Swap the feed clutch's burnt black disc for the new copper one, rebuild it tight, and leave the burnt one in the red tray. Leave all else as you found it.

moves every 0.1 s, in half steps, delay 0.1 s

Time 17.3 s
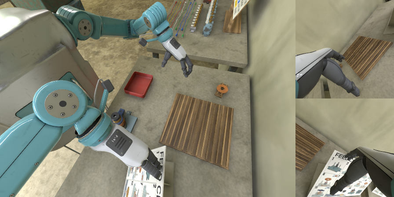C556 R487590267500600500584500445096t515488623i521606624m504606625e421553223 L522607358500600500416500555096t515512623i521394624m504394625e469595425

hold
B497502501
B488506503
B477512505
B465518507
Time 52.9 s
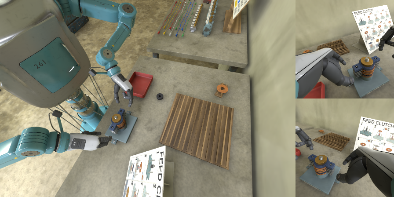C556 R446632294519587546594499465022t515521624i516573625m506544575e343604266 L461633332483587453407501536028t515483625i515422625m506457574e465583433

R513552529 L492544475t500499500i500503500m501500500e488528473
R506536519 L493530483t500501500i499500500m500500501e489518483
R503522512 L497516492t500493499i500508499m500500499
Lt500499500i500499500m500500501
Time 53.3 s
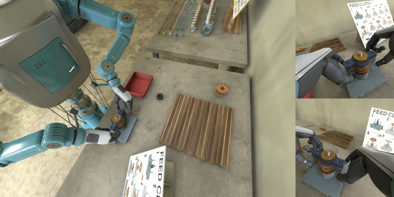C556 R450642301519587546594498465022t515521624i516573625m506544575e347610272 L459643326483587453407502536023t515480624i515427625m506457574e463589427

L500502500i500499500
Lm500500501
hold
hold
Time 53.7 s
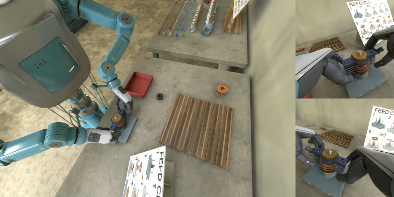C556 R450644302519587546594498465022t515521624i516573625m506544575e347611272 L459644326483587453407502536022t515479624i515427625m506457574e463589427

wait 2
R500500498t500504501i499495500 Lt500494500i500504500
L500498500500498500500
Rt500505500i500495500 Li500504500
Rt500506500i500494500 Lt500495500i500504500
Rt500505500i500494500 Lt500496500i500504500
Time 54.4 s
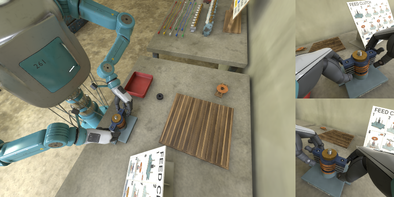C556 R450643302519587546594498465016t515525625i515568626m506544575e347611272 L459643326484587453406502535015t515474624i516431625m506457574e463589426

Rt500505500i500494500 Lt500496500i500504500
Rt500500499i501494500 Lt500496500i500505500
Rt500502499i500498499 Lt500501500i500505500
Rt501515496i502486495m500500498 Lt500499500i500501500
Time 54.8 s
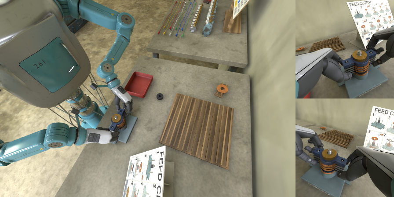C556 R450643302519587546594498465010t515529625i515563626m506544575e347611272 L459643326484587453406502535009t515470625i516435625m506457574e463589426

Rt503528490i505474489m500500497 Lt501486496i501512496m500500498
Rt504536484i507467483 Lt503472490i504524490m500500497
R500498500m500500497 Lt504464483i506532484m500500497
Rm500500497 Lm500500497
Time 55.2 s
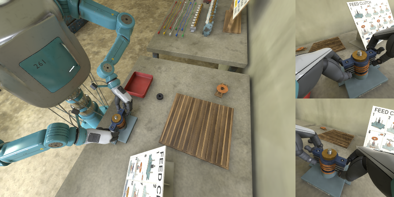C556 R450644302519587546594498465007t516531624i515561625m506544572e347611272 L459643326484587453406502535007t515469624i515438625m506457573e463590426

Rm500500497 Li506532484m500500497
Rm500500497 Lt504466484m500500497
Lm500500497
Rm500500497
Lm500500497
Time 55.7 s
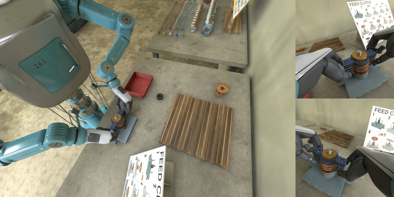C556 R450643302519587546594498465007t516531624i515561625m506544567e347611272 L459643326484587453406502535006t515468624i516438625m507456567e463590426

Rm500500497
Lm500500497
R502498498m500500497
hold
Lm500499499
R500498500
hold
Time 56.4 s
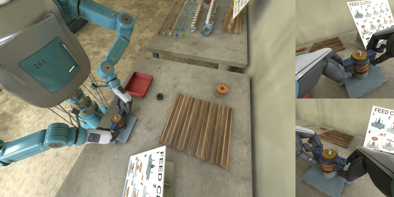C556 R450643302519587546594498465007t515531624i515561625m507544563e347611272 L459643326484587453406502535006t515468624i516438625m507456563e463590426

R500494500 L500496500
R500490500 L500490500
R500480500 L500482500
R500470500 L500470500
R500468500 L500470500
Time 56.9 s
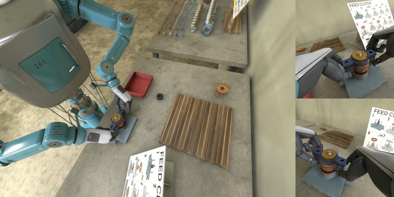C556 R450641302519587546593498465007t515531624i515561625m507544563e347610272 L459641325484587453406502535006t515468624i515438625m507456563e463589426

R500474498 L500474500
R500482498 L500482500
hold
hold
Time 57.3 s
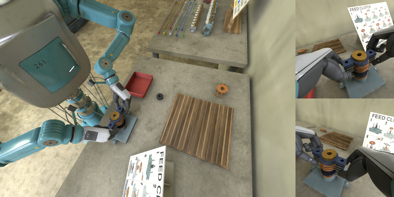C556 R450637302519587546594498465007t515531624i515561625m507544563e348609271 L459637325484587453406502535006t515468624i515438625m507456563e464587427

L502496502
hold
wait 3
R500490500 L500490500
R500480500 L500482500
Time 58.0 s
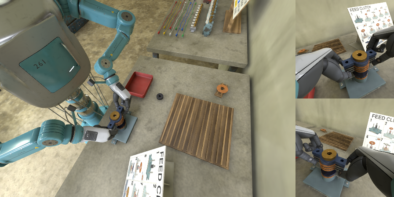C556 R450637302519587546594498465007t515531624i515561625m507544563e348609271 L459637325484587453406502535006t515468624i515438625m507456563e464587427

R500466500 L500466500e510480499
R500454500 L500454502e512472501
R500446500 L500446502e512470501
R500446502 L502446504e510470503
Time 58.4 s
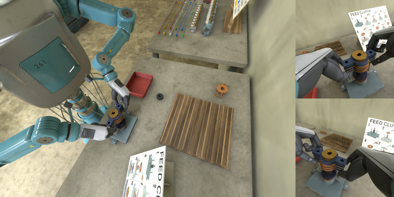C556 R450630302519587546593498465007t515531624i515561625m507544563e349608269 L459630325484587453406502535006t515468624i515438625m507456563e465584427

R507454509 L509454509e509474511
R519466516 L519466516e508476521
R534482529 L534484529e507482537
R547494538 L547494540e503484553
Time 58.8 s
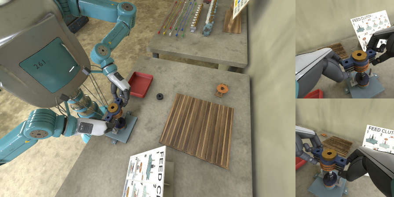C556 R453622304519587546593498465007t515531624i515561625m507544563e354605269 L461622328484587453406502535006t515468624i515438625m507456563e467578428

R558500549 L558498551e500484564
R565500556 L565498558e496482568
R569500560 L571500561e494480570
R569498560 L571500561e492478564
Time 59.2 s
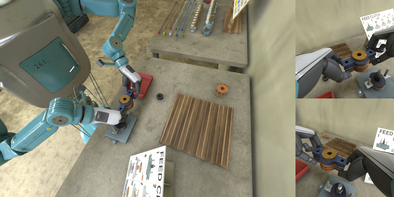C556 R465622315519587546594499465007t515531624i515561625m507544563e367606275 L474622338484587453406501535006t515468624i515438625m507456563e467575441

R569500558 L569500560e491478559
R569500558 L569500560e487482555
R567500560 L569502560e488480547
R567502558 L569504560e488480541
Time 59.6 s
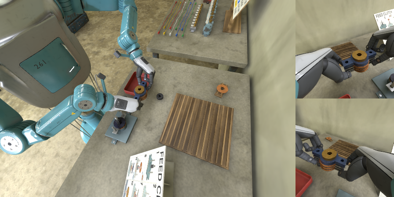C556 R480623327519587546594499465007t515531624i515561625m507544563e381605286 L489623350484587453406501535006t515468624i515438625m507456563e465571453

R565512556 L567512558e489486533
R562522552 L561522554e490494525
R550536545e536482547 L552534545e493502513
R539546534e529480533 L541546536e496510504
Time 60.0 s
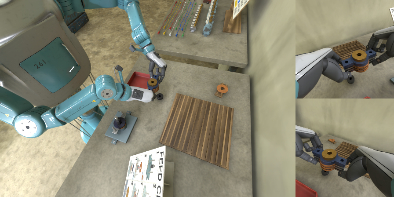C556 R493627338518587546594499465007t515531624i515561625m507544563e393601298 L502627362484586453406501535006t515468624i515438625m507456563e463569460

R526558522e520482518 L528558525e498518496
R519564514e515484511 L517564516e499524490
R511566509e513486511 L511564511e499528486
R509558507e513486515 L509558509e499528486
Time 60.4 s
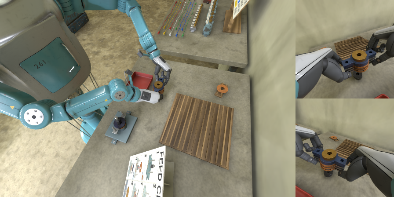C556 R499639343519587546594498465007t515531624i515561625m507544563e398597304 L508640367483587453406501535006t515468624i515438625m507456563e463572459

R506548505e511488513 L505546507e499524488
R502534502e509492511 L504534504e499518490
R500524500e505494507 L502522502e499512492
R500516500t506534484m500501500e506496505 L500514502e501508494
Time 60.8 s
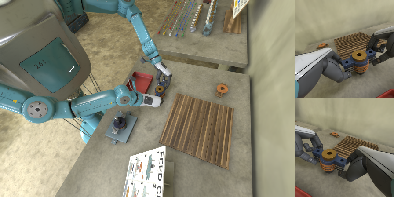C556 R500649344519587546594498465007t515531624i515561625m507544563e400594307 L509650368484587453406501535006t515468624i515438625m507456563e462577457

Re504498502 L498508502
hold
hold
hold
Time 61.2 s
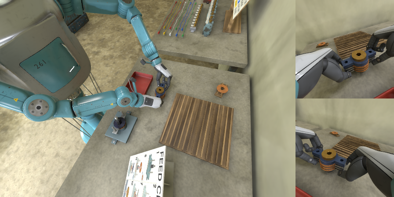C556 R500651344519587546594498465007t516531624i515561625m507545563e401594308 L509651368484587453406502535006t515468624i515438625m507456563e462578456

R498498498
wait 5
L500494502
hold
Rt504534485i507467483
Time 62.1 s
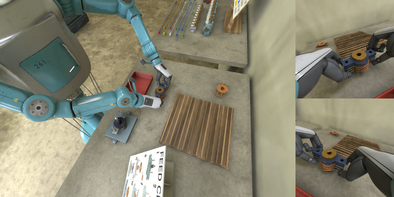C556 R500651344519587546594498465007t516531624i515561625m507545563e401594308 L509651368484587453406501535006t515468624i515438625m507456563e462578456

L498498502
hold
hold
Rt504532486i506469484 Lt504468486i506531485
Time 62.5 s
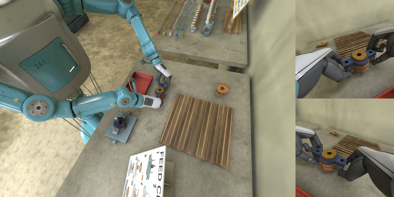C556 R500651344519587546594498465007t516531624i515561625m507545563e401594308 L509651368484587453406501535006t515468624i515438625m507456563e462578456

R500502500t502516495i503484494 L500502500t502484495i503516495
R500506500t500499500i499500500e504494502 L500506502t500501500i500500501
Ri499501500 Li500499500
Rt500499500i500502500 Lt500501500i500499500
Rt500499500i500502500 Lt500501500i500499499
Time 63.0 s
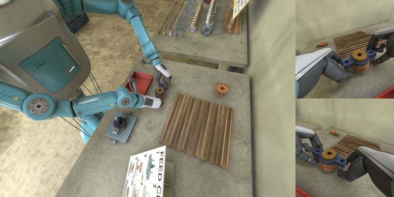C556 R501652344519587546594498465010t515529624i515563625m507545563e401593308 L509652368484587453406502535009t515470624i515436626m507456563e462579456

R500498500t500497500i500502500 L498498500t500503499i500498499
R500484500t500491500i500508500m500501503e501490486 L498488500t500511499i500491499m500501504
R500466500t500490500i500510500m500500505e505478472 L500474500t500512500i500486500m500501507
R498442500t500493500m500500506e505466462 L500456500t500508500i500491500m500501507
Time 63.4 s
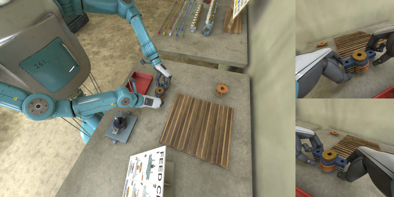C556 R501651344519587546594498465016t515525624i515567625m507545563e401593307 L509651368484587453406502535015t515474624i515432625m507456564e462578456

R496426498m500500506e504464458 L500442500i500498500m500500506
R490426495m500499505e498468456 L498436498t500501500m500500504
R479440488m500499504 L496442496502502498500
R456454472498500500500m500499503 L489454485506502499500m500500502
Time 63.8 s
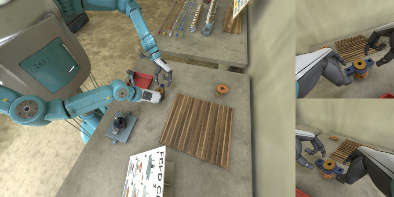C556 R500637344519587546593498465027t515518624i515575625m507545571e402586299 L509640368484587453406502535026t515481624i516424625m507457572e462572459

R434466456 L482468472508502497500
R416476446498500500500 L468474455510502495500
R409482442 L457474440512502495500
R407486439 L448474429514502495500e521494446
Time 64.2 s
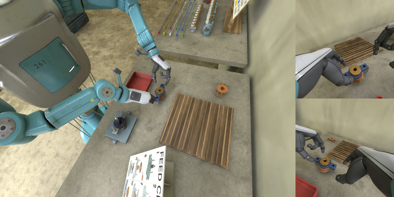C556 R487629336520587545593497464026t515518624i515575625m507544574e393586283 L505633363485589458407502536026t515482624i515424625m507457574e464570458

R405488439498500502500 L445476425517502493500e522492432
R405488441 L445478423519502492500e521490422
R405488441 L445478423521502492500e518488409
R405492441 L443476421523502492500e515484399
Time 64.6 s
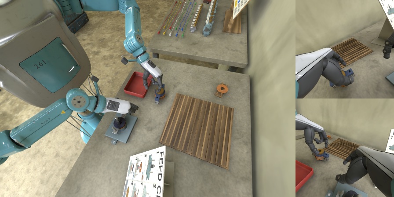C556 R468626324520588543593496464026t515518624i515575625m507544574e377585266 L494628348489594468407502538026t515482624i515424625m507457574e468569444

R407490439 L443476421523502490500e508482392
R407490439 L443478423523502490500e500480390
R405488441502498500500 L445476425521500492500e490480389
R405492443 L445476425517500493500e483482396
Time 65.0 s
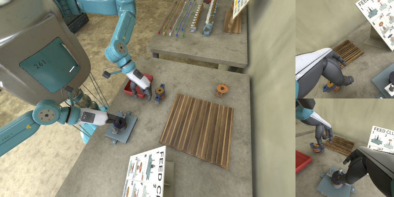C556 R448624311520588543593496464026t515518624i515575625m507544574e357581255 L483623332495599484408502539026t515482624i515424625m507457574e470565423

R407490441502498500500 L445476425512500495500e475484399
R413490444504498502500 L452480431510500495500e472486411
R422490451 L459484442510502497500e471488423
R443494465 L471490461508502497500
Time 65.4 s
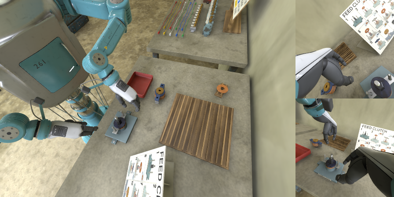C556 R429622299520587545594497465026t515518624i515575625m507544574e333573250 L472618318499600495408502539026t515482624i515424625m507457574e465562402

R466496479502500500500 L482492476504500496500
R485500491 L493496489502500498500
hold
hold
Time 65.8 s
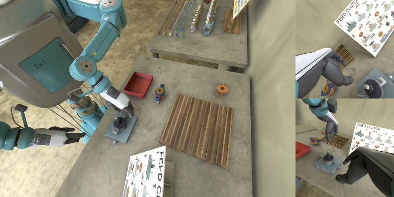C556 R420621294520587546594497465026t515518624i515575625m507544574e322568251 L467617312501600499408502540026t515482624i515424625m507457574e461560394

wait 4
L500502498
hold
hold
hold
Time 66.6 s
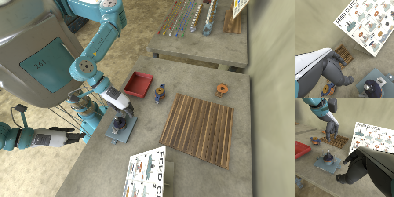C556 R420621294519587546594498465026t515518624i515575625m507544574e322568251 L467617312501600499408501540026t515482624i515424625m507457574e461561393

Lt500500501i500499501
Lt500507502i500491502m499499512
Lt500517502i503481502m498490532
Lt500525499i505478500m498462547
Lt501523497i505480497m498440537
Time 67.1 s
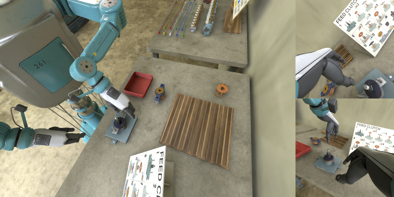C556 R420621294519587546594498465026t515518624i515575625m507544574e322568251 L467617312501600499408501540048t515494626i517409628m505453598e461561393

Lm500455519
Lm500474501
Lm500489499
hold
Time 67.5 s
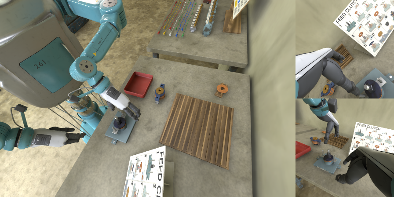C556 R420621294519587546594498465026t515518624i515575625m507544574e322568251 L467617312501600499408501540096t516512623i521395625m504400625e461561393

Lm500496500 B500503497
B500511487
L502500502 B499522473
B498534459
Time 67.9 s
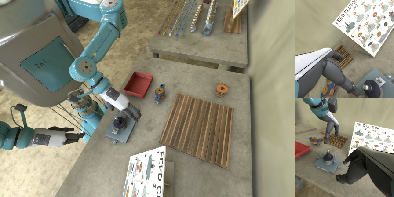C556 R419621295521586546593498462026t515518624i515575625m507544574e321568253 L467617311501600499409501542096t516512623i521395625m504394625e462561393

B498544448
B498552438
B498557431
B498560428
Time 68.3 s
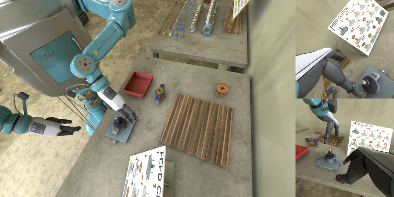C556 R413621303528586542585498447026t515518624i515575625m507544574e310568275 L463617311501600499418501557096t516512623i521395625m504394625e471561393

B499561427
B499559429
B499555434
B499548441
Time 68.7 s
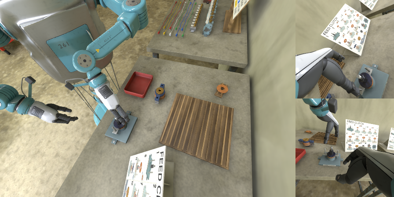C556 R408621316536587534571498430026t515518624i515575625m507544574e301568311 L458617313501600499432501573096t516512623i521395625m504394625e484561390

B498540451
B498530463
R498500498 B499518477
R498500498502500500500 B500507491
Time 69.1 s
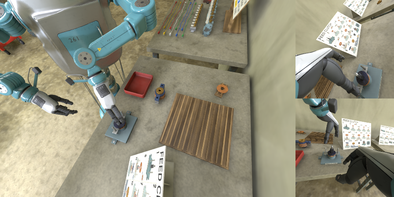C556 R406621324541587529561498421026t515518624i515575625m507544574e299568336 L455617314501600499443502582096t516512623i521395625m504394625e492561387

hold
hold
hold
hold
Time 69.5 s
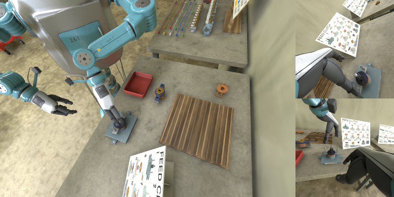C556 R405621323541586529561498420026t515518624i515575625m507544574e299568339 L455617313501600499444501583096t516512623i521395625m504394625e493561386

hold
hold
L500510502t499495501i500506501m500506500
L500524502t499489501i500511501m500511500
L500548504t500487501i500511500m500512500
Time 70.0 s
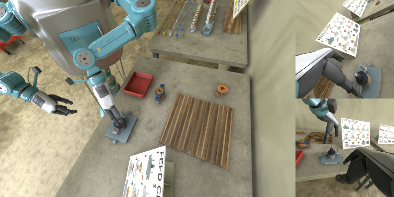C556 R405621323541586529561498421026t515518624i515575625m507544574e299568339 L455618314501600499444502583096t515511623i521397625m504395625e493561386

L498568504t500488500i500507499m500511500
L498580504t500495500i500500499m500505500
L500580502i501500500m500501500e488540501
L500568500t500492500i500506500m500502500e488532501
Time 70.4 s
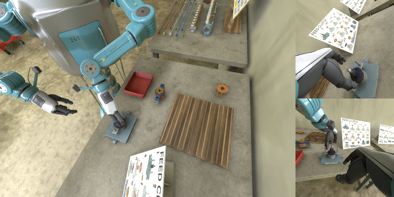C556 R405621324541586529561498420026t515518624i515575625m507544574e299568339 L454630314501600499444501583073t515497624i521408625m504409625e492568387

L500554500t500498500i500502500e490526501
L500538500t500496500i500502500
L500528500t500503500i500499500
L500514500
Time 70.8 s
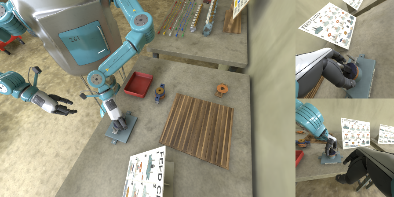C556 R405621324541586529561498420026t515518624i515575625m507544574e299568339 L454642314501600499444501583067t515493624i521411626m504411625e489574387

hold
L500500500
hold
hold
hold
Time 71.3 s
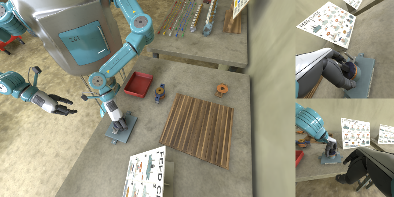C556 R405621324541586529561498420026t515518624i515575625m507544574e299568339 L455644314501600499444502583070t515495624i521411626m504411625e489575387

hold
L500500498t500495500i500504500m500505500
hold
L498500498t500495500i500504500m500505500
Lt500495500i500504500m500505500
Lt500496500i500505500m500505500
Lt500496500m500505500
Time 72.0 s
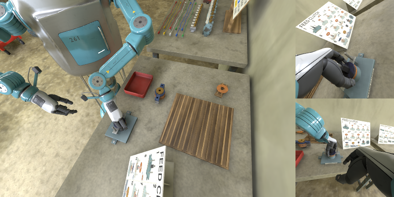C556 R405621324541586529561498420026t515518624i515575625m507544574e299568339 L454644314501600499444501583059t515490624i521416626m504417625e489575387

Lt500501500i500505500m500505500
Lt500496500i500502500m500501500
Lt501487499i500506499m500502499
Lt501478497i500511498m500505498
Lt501478497i500512499m500506499
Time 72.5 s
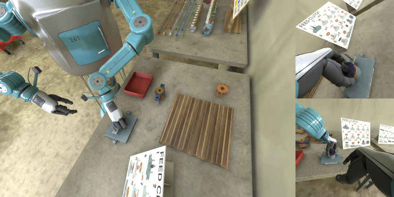C556 R405621324541586529561498420026t515518624i515575625m507544574e299568339 L454644314501600499444501583052t515487624i521419625m504420625e489575387

Lt501478496i499515498m500509498
hold
hold
L500486500
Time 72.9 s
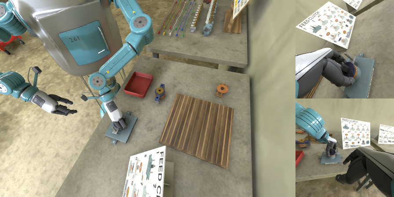C556 R405621324541586529561498420026t515518624i515575625m507544574e299568339 L454644314501600499444501583051t515486624i521420625m504421625e489575387

L500472500500502500500
L502452500500506500500
L502440500500506500500
L500430500500506500500e516458499
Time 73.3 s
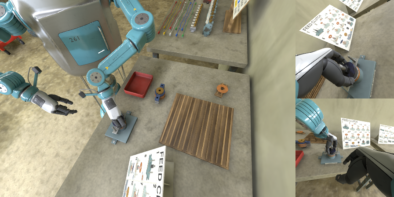C556 R405621324541586529561498421026t515518624i515575625m507544574e299568339 L454637314501600499446502584051t516486624i521420625m504421625e490573387

L502432502500506500500e518454502
L503436512500510500500
L507448529498514500500
L517470556498524500500
